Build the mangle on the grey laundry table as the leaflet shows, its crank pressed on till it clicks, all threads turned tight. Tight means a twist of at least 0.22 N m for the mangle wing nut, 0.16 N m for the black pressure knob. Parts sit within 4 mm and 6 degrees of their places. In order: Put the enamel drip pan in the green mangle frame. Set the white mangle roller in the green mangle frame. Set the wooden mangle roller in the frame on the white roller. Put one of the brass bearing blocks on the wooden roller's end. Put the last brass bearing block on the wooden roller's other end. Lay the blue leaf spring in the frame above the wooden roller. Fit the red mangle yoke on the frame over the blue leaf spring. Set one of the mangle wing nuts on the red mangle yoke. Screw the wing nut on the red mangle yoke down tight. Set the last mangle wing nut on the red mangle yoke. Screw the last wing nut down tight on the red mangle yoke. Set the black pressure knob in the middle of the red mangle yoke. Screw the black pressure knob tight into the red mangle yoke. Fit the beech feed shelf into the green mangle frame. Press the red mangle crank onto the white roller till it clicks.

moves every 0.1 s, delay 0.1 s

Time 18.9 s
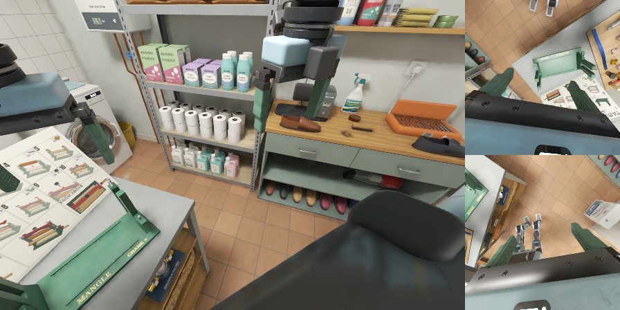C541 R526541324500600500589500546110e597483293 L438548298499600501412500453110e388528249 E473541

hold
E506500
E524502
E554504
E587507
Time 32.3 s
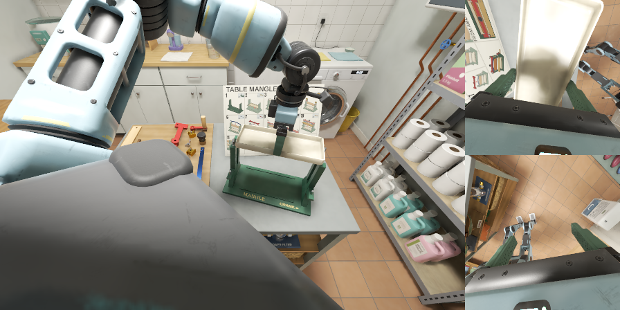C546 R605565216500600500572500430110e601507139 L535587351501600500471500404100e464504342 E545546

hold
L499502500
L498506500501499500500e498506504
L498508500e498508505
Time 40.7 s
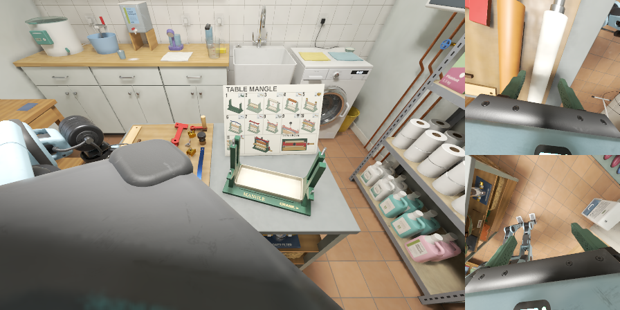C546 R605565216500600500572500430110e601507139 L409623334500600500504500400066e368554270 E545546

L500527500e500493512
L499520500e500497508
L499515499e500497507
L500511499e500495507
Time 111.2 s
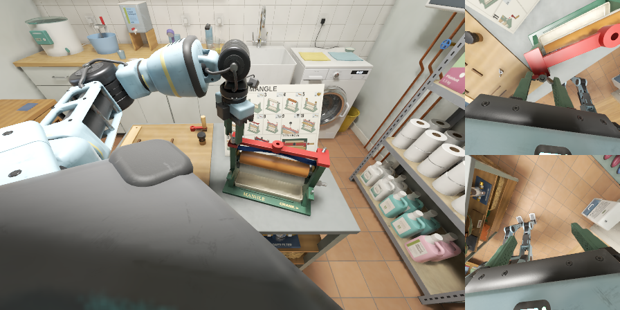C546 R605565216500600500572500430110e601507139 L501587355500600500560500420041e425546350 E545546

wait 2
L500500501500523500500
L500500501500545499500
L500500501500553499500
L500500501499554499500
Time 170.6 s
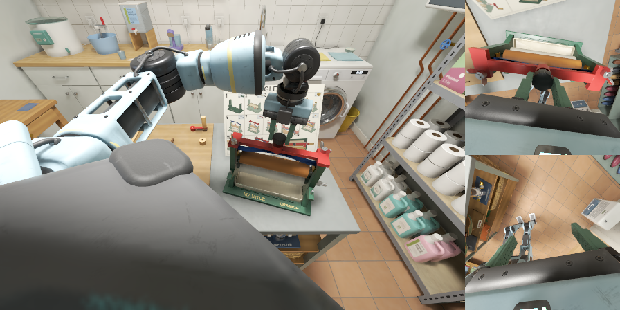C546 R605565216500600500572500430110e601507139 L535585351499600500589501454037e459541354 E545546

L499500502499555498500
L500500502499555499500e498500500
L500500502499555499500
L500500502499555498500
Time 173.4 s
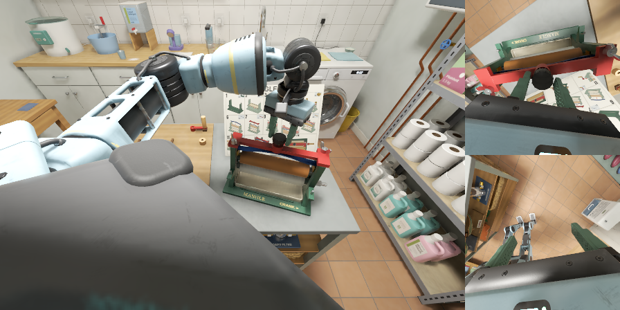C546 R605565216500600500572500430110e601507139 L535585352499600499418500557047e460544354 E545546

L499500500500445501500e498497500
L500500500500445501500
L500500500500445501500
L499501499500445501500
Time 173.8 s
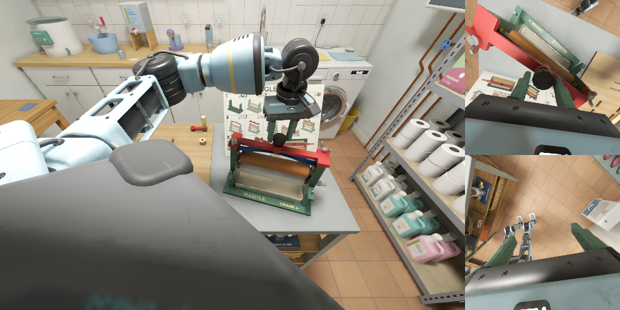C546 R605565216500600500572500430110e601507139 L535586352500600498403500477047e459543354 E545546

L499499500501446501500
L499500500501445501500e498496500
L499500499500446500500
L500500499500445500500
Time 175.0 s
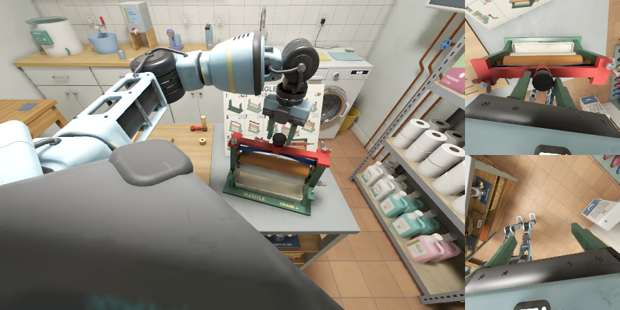C546 R605565216500600500572500430110e601507139 L535585351500600500591500458047e458541354 E545546

L501500500500445501500
L501500500500445501500e501495500
L501500500500446501500
L500500501501445501500
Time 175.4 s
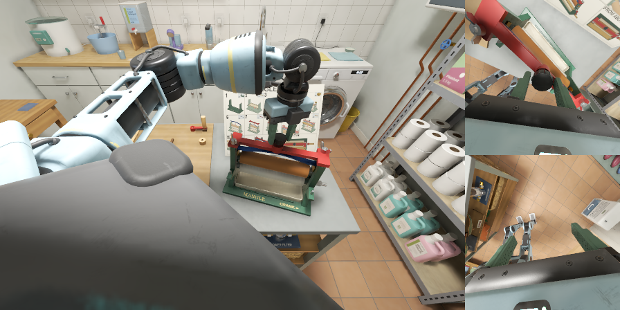C546 R605565216500600500572500430110e601507139 L535585351499600500592501539047e459540353 E545546

L500500501501445501500
L500500500500449501500
L501500500500468500500
L501500500500489500500
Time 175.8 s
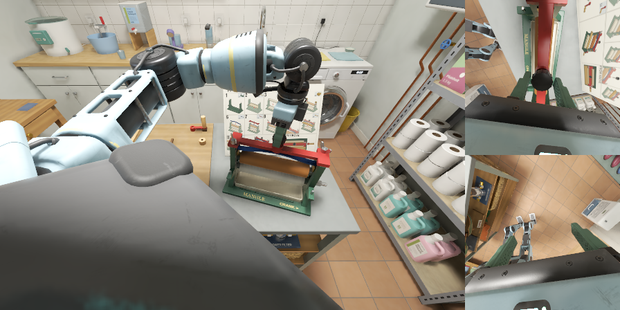C546 R605565216500600500572500430110e601507139 L535585351499600500540501592047e459540353 E545546

hold
L500500500500501500488
hold
hold
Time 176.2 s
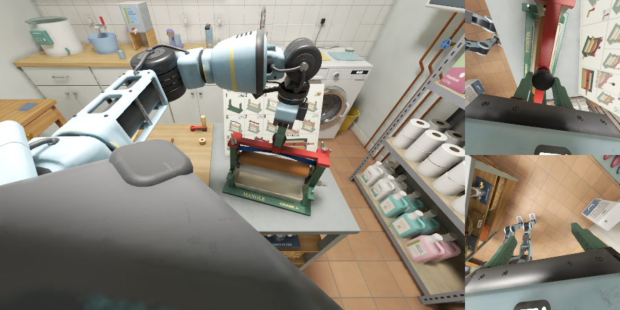C546 R605565216500600500572500430110e601507139 L535585351499600500537501593039e459540354 E545546

hold
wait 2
L500500501500523500500
L499500500500546499500
L499500500500554499500e498499500
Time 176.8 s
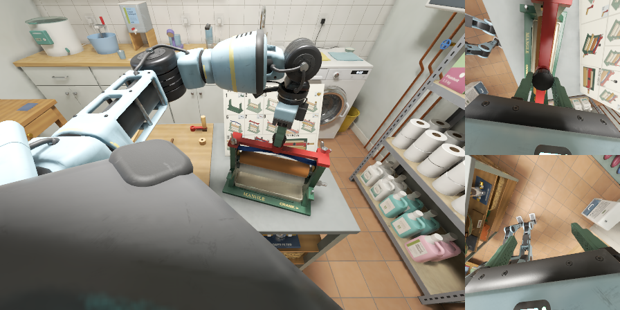C546 R605565216500600500572500430110e601507139 L535585351499600500548501588038e459540354 E545546

L499500500500555499500
L499500501500555499500
L499500501500555499500
L499500501500555498500
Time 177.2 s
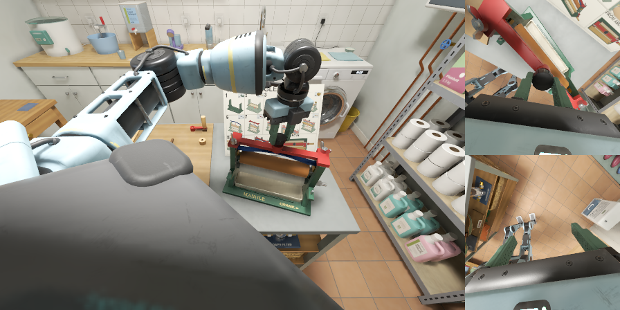C546 R605565216500600500572500430110e601507139 L535585351499600500597501524038e459541354 E545546

L499500501499555498500
L498500501499555499500e496499500
L498500502500555499500
L499500502499555498500
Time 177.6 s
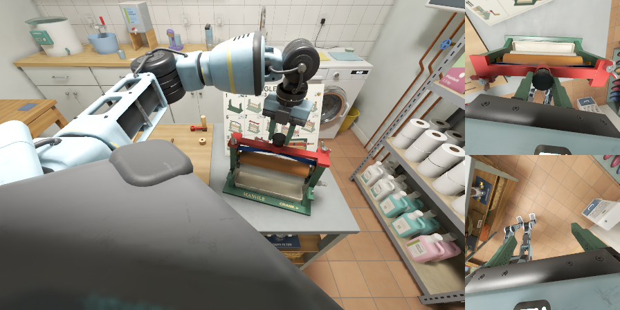C546 R605565216500600500572500430110e601507139 L535585351500600500583501445038e458541354 E545546

L499500502499554498500
L499500502499554499500
L499500502499555499500
L499500502499555499500e498499500
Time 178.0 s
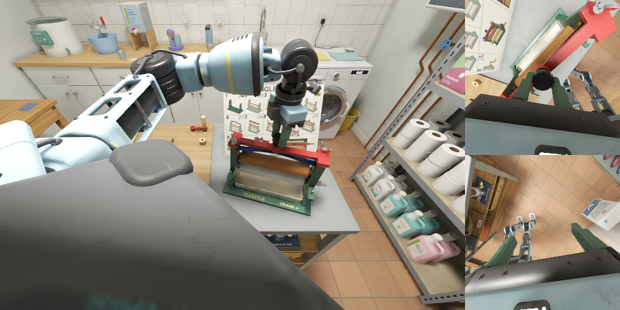C546 R605565216500600500572500430110e601507139 L535586351500600500516500401038e458543354 E545546

L499500502499555499500
L500500502499555499500
L500500502499554499500
L500500502500555499500
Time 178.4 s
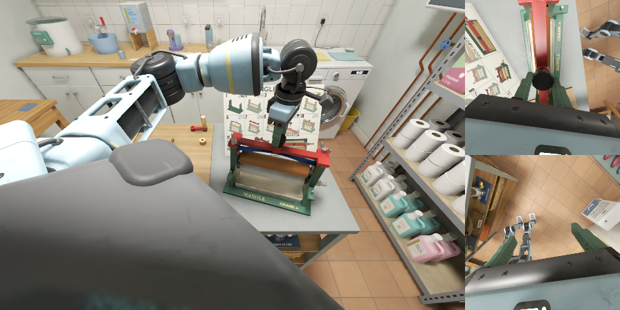C546 R605565216500600500572500430110e601507139 L535586352501600499438500422038e458543354 E545546

L500500502500555499500
L500500502500554499500e501498500
L501500502500555499500
L501500502500555499500
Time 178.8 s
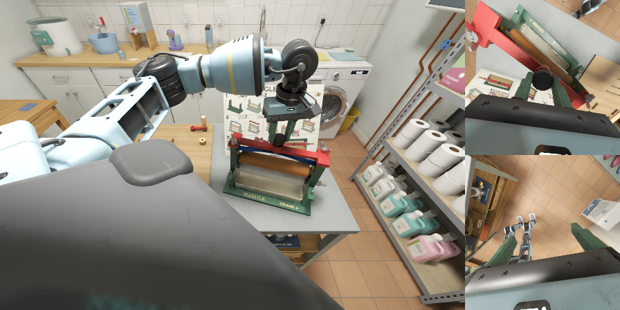C546 R605565216500600500572500430110e601507139 L535586352500600498400500492038e459543354 E545546

L501500501500555498500
L501500501499555498500
L500500501499555498500
L500500501499554498500e499498500
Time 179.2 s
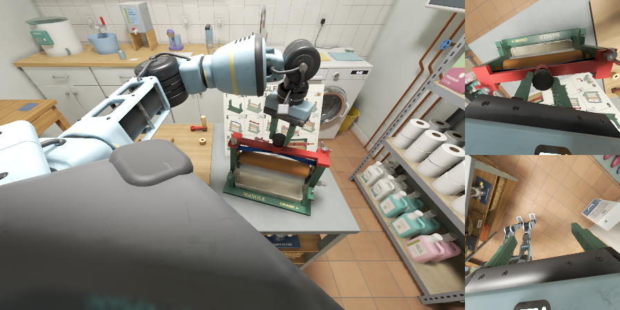C546 R605565216500600500572500430110e601507139 L535586352499600499427500569038e460544354 E545546

L500500501500551499510
L500500501500532499508
hold
hold
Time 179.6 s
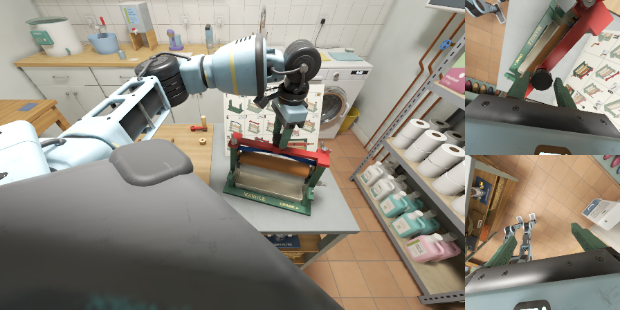C546 R605565216500600500572500430110e601507139 L536586352499600500487500599047e460544354 E545546

L500500499500496500500
L500500500500477500500
L500500501500457501500
L500500501500448501500
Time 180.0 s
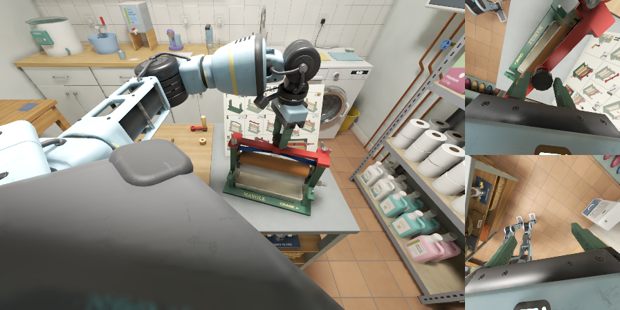C546 R605565216500600500572500430110e601507139 L536586352499600499474500597046e459544354 E545546

L500500501500446501500
L499500501500446500500
L499500500500446500500e496497501
L499500500500445501500
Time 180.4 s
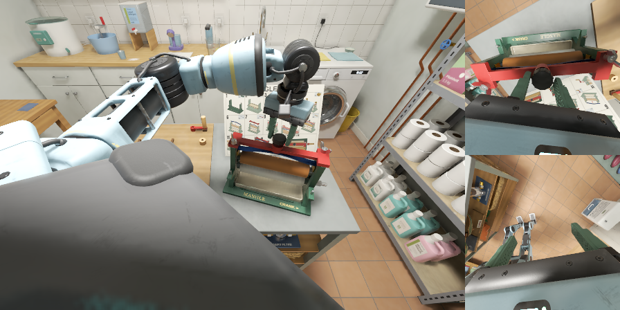C546 R605565216500600500572500430110e601507139 L535586352500600499413500549046e459544354 E545546

L499500500500446501500
L499499500500446501500
L498500500500446501500
L499500500500445501500
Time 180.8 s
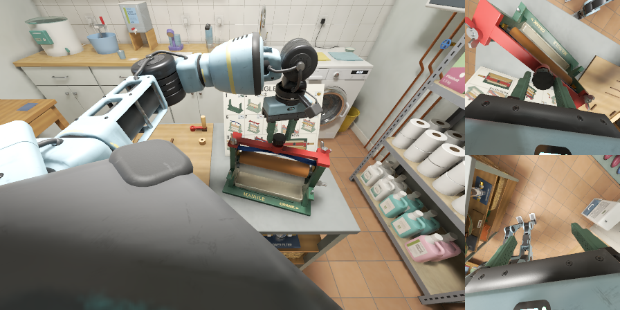C546 R605565216500600500572500430110e601507139 L535585352500600498405500470046e458543354 E545546

L499500499500446501500e498496500
L499500499501446501500
L500500499501446500500
L500500499500446500500
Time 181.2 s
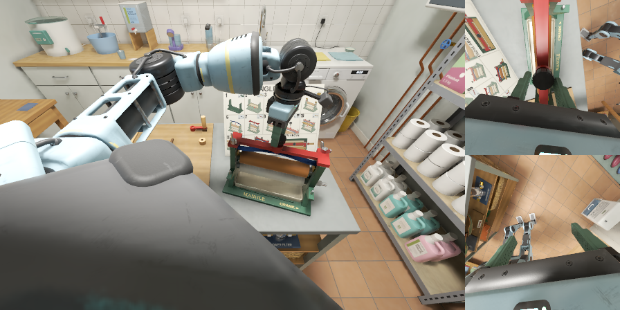C546 R605565216500600500572500430110e601507139 L534585352500600499457499410046e457542354 E545546

L500500499500445501500
L500500499500446501500
L501500499500446501500e501496500
L501500499500445501500
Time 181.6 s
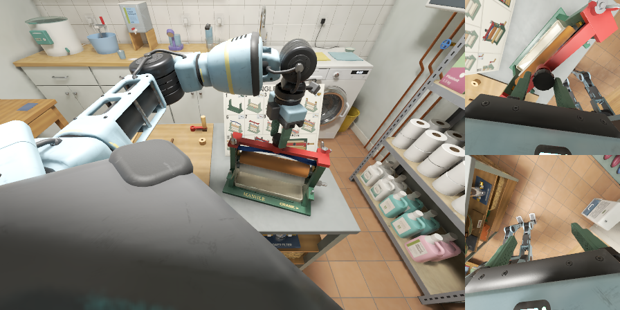C546 R605565216500600500572500430110e601507139 L534586351501600500536500407046e457542354 E545546

L501500499500446501500
L500500499500446501500
L500500500500450501500
L500500500500469501500
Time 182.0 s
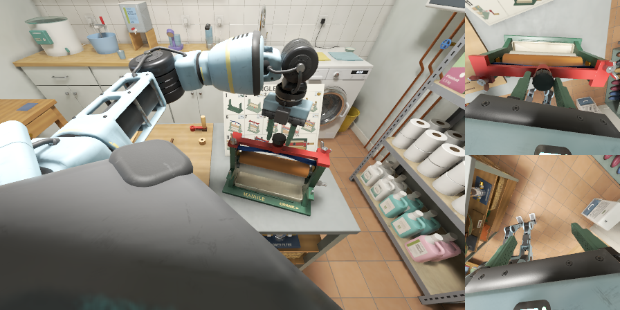C546 R605565216500600500572500430110e601507139 L534585351500600500593500463046e458541354 E545546

hold
L501500500500498500500
L501500500500500500488
L500500500
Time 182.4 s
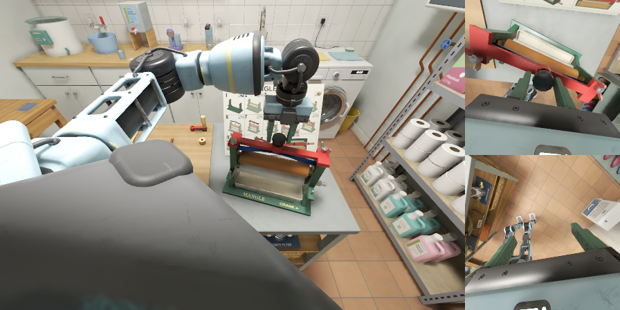C546 R605565216500600500572500430110e601507139 L535585351500600500600500491046e458541354 E545546

hold
hold
hold
hold
L499500500500521499500
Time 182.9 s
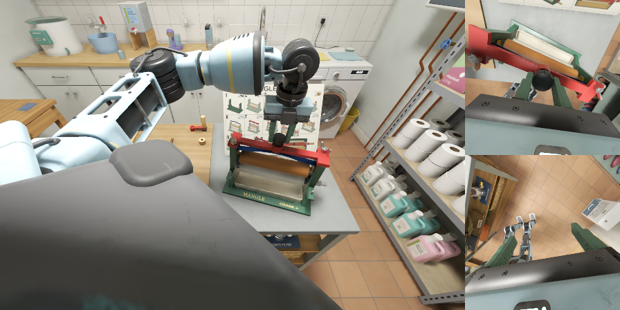C546 R605565216500600500572500430110e601507139 L535585351500600500600500490037e458541354 E545546

L499500500500542499500e498498500
L499500500500550499500
L499500500500550499500
L499500500500550499500
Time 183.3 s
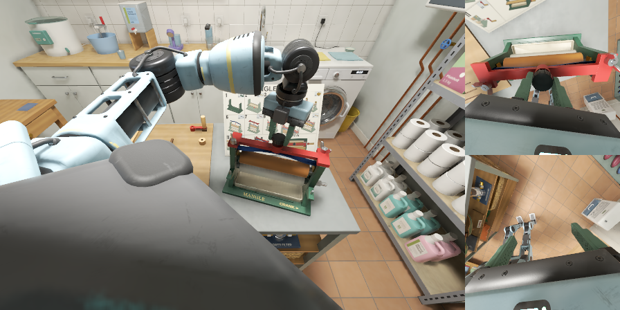C546 R605565216500600500572500430110e601507139 L535585351500600500577500437037e458541354 E545546

L499500500499551498500
L499500500499551498500
L499500500499550499500e498500500
L499500500499551499500
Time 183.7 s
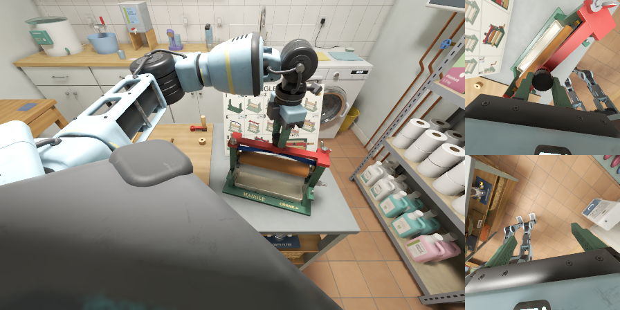C546 R605565216500600500572500430110e601507139 L535586351501600500513500401038e458542354 E545546

L499500500499551499500
L499500500499550499500
L499500500499551499500
L499500500499551499500e500499500
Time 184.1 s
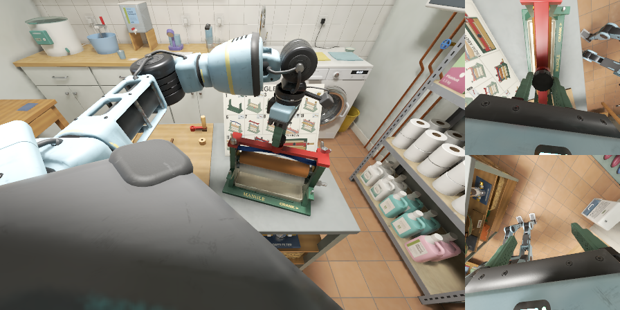C546 R605565216500600500572500430110e601507139 L535586351501600499441500419037e457543354 E545546

L499500500500550500500
L499500500500550500500
L499500500499549499500
L499500500499541499500
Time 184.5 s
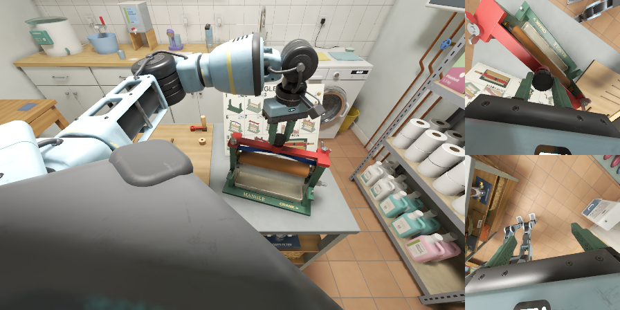C546 R605565216500600500572500430110e601507139 L535586351500600499402500482037e458543354 E545546

L499500500500532499500
L499500500500529499500
L499500500500528499500
L499500500500528500500
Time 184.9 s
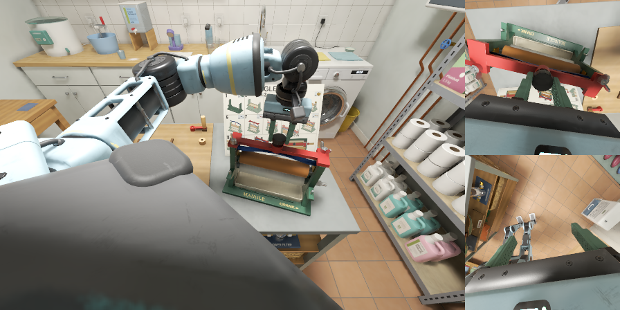C546 R605565216500600500572500430110e601507139 L535586351500600498405500530038e458544354 E545546

L499500500500527500500e500497500
L499500500500517500500
L499500500500507500500
hold
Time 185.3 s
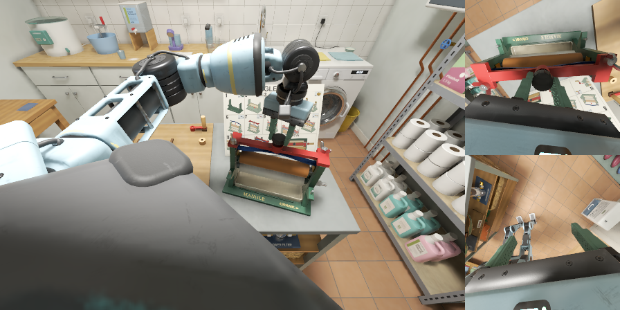C546 R605565216500600500572500430110e601507139 L535586351499600499417500556038e459543354 E545546

hold
L499500500500501500512
hold
hold
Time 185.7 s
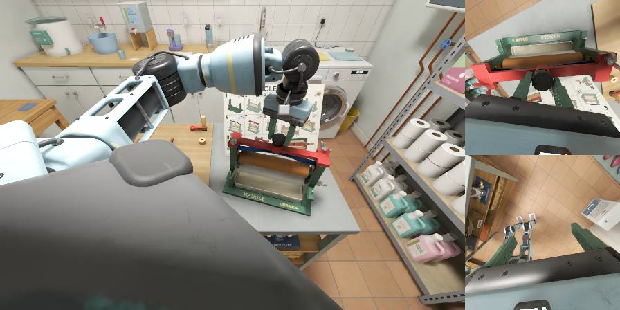C546 R605565216500600500572500430110e601507139 L535586351499600499418500557048e459543354 E545546

hold
L500498500
L500489500
L499479500500499500503
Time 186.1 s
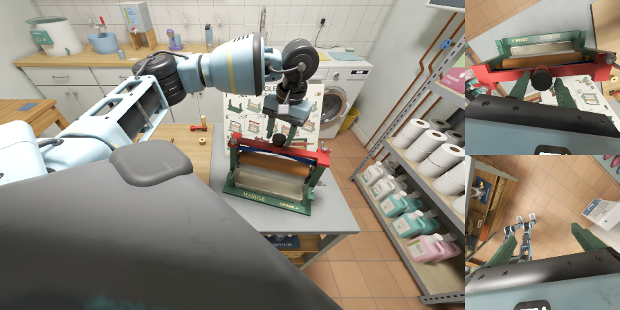C546 R605565216500600500572500430110e601507139 L535585351499600499418500558050e459543354 E545546

L492475502500495500500
L482477505500489500500
L469485508500479500500
L458494511501471500500
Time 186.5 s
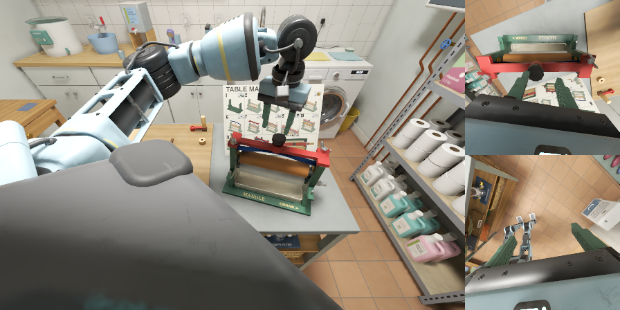C546 R605565216500600500572500430110e601507139 L529575352500600499412500547053e455539354 E545546

L452499513501467500500
L450500513500466501500
L449502513500466501500
L449503513500468501500
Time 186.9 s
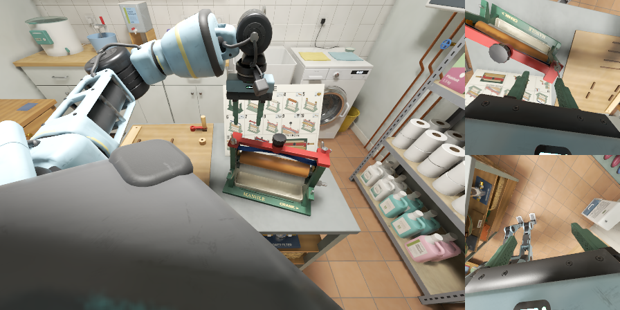C546 R605565216500600500572500430110e601507139 L508575358500600500400500499053e436540353 E545546

L448504514500470500500
L449506513501472500500
L453507512501471501500
L458507511500470501500
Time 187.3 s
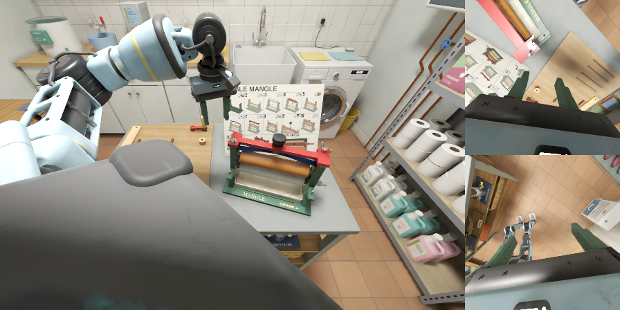C546 R605565216500600500572500430110e601507139 L486577363501600501411501455053e415542346 E545546

L461509511500469501500
L461511511501467501500
L457513512501466501500
L453514512501466500500
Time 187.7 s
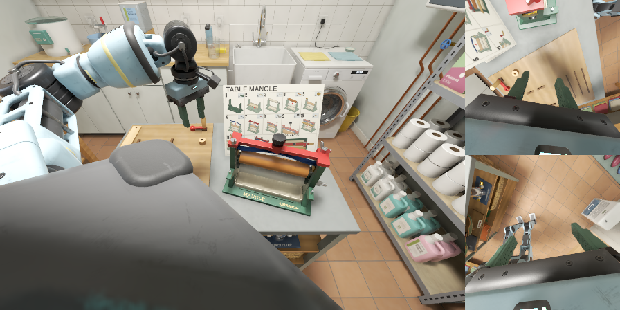C546 R605565216500600500572500430110e601507139 L468581368499600501443501418053e401544337 E545546

L450515512501466500500
L450516513501466500500
L450517513501466500500e477503475
L450517513500466501500e481504477
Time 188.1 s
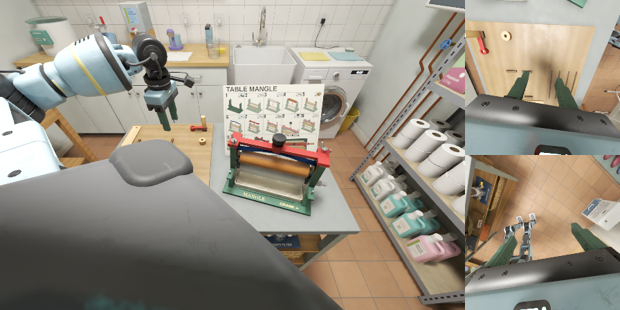C546 R605565216500600500572500430110e601507139 L446588373499600502492502400053e388544326 E545546

L451516513500466501500e483503478
L450517513501466501500e487501482
L450516514501466500500e488500482
L449516513501466500500e490500484
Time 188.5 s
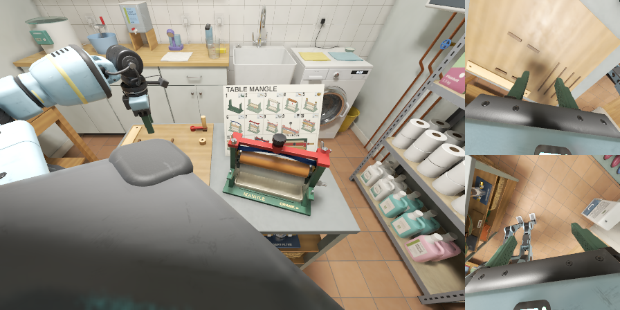C546 R605565216500600500572500430110e601507139 L424596379498600501543502410053e381546316 E545546

L449516513501466501500e493501488
L450515513501467501500e495500491
L450517513501466501500e498501497
L451516513501467501500e499501498
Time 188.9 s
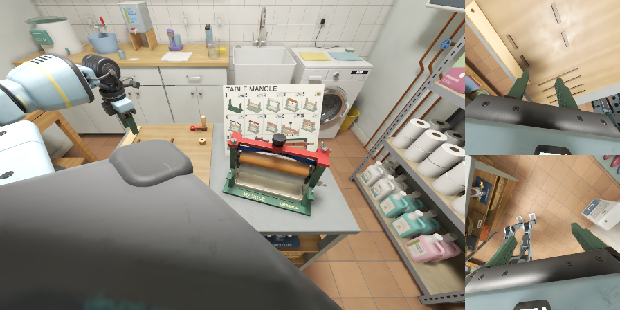C546 R605565216500600500572500430110e601507139 L401603384497600501582503443053e378545311 E545546

L455515512501469501500e501501501
L461513511501473500500e503501506
L468511509501478500500e503503505
L474508507501483501500e503501505
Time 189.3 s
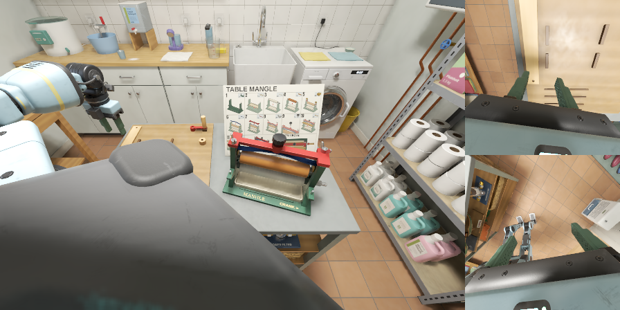C546 R605565216500600500572500430110e601507139 L383609389497600500599503484053e378546312 E545546

L482506505500488501500
L488504503500491500500
L493502502
hold
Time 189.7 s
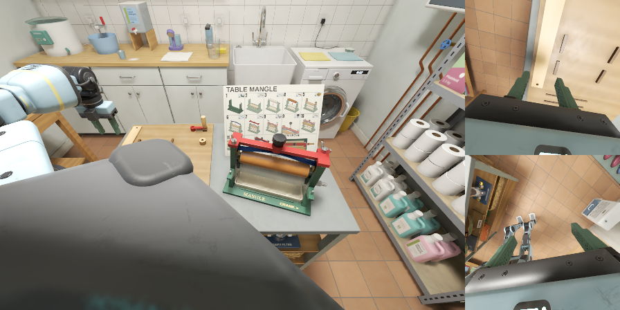C546 R605565216500600500572500430110e601507139 L375612391497600500600503502053e380547314 E545546

hold
hold
L501510499
L501522498500499501500
L500534498
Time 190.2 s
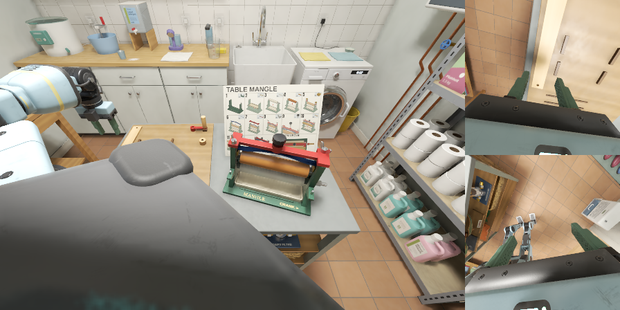C546 R605565216500600500572500430110e601507139 L375614391497600500600503502053e380547315 E545546

L500540499
L500539500e506508507
L499534500501500500500e506507508
L499526500
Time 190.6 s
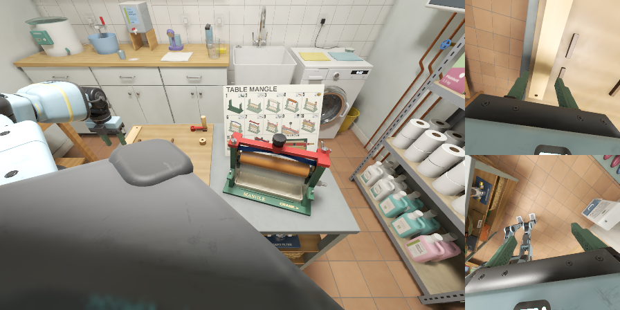C546 R605565216500600500572500430110e601507139 L375630390496600500600504503053e382549318 E545546

L499519499
L500514500
L499511500
L499506500
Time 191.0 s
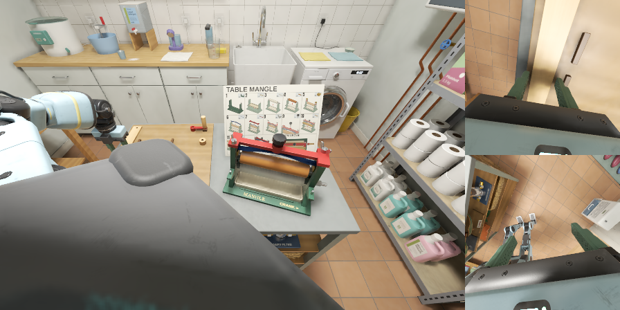C546 R605565216500600500572500430110e601507139 L375639390496600500600504503053e385550321 E545546

hold
hold
L500500500500500500482
hold
hold
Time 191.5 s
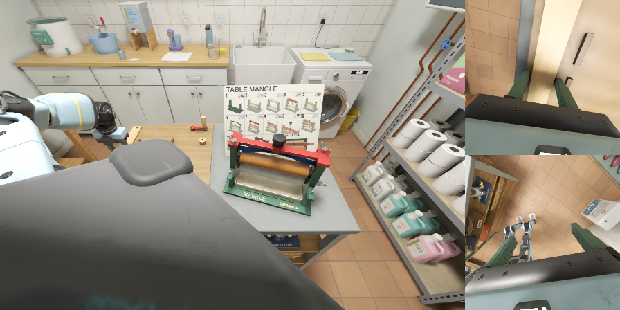C546 R605565216500600500572500430110e601507139 L375641391496600500600504502052e385550322 E545546

hold
hold
hold
L501490500
L501477500
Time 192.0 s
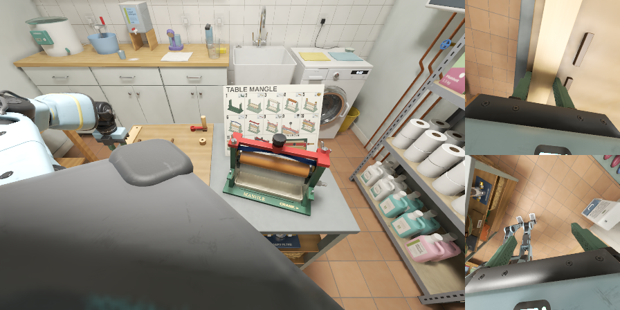C546 R605565216500600500572500430110e601507139 L375640390496600500600504502043e385550322 E545546

L502464499
L505456497
L513453494500502500500e487496481
L521455490500505501500e487498478
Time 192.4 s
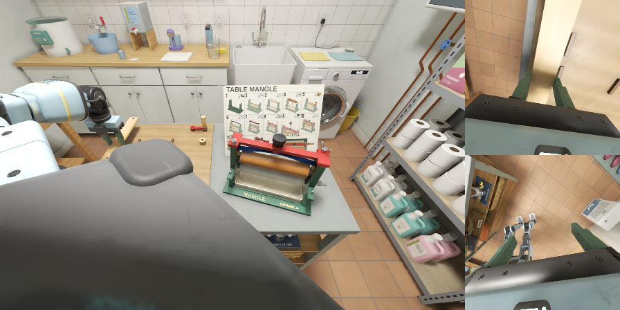C546 R605565216500600500572500430110e601507139 L377624390496600501600504502043e381547316 E545546

L531462485501512501500
L538470482501518500500
L542475479500520500500
L543476479500519500500
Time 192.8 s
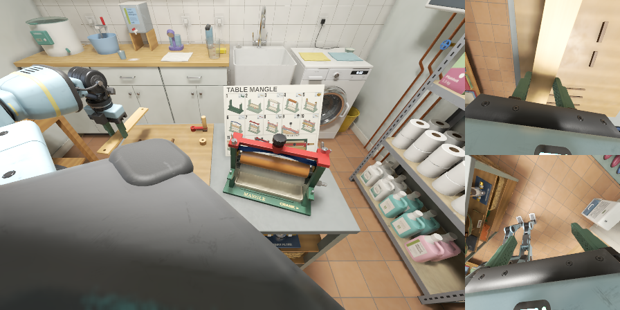C546 R605566216500600500572500430110e602507140 L391608383495600503598506482043e376546307 E545546

L545477478500518500500e497500493
L545477478500517500500e499502497
L545477479500517500500e500500500
L545477478500517500500e502499504
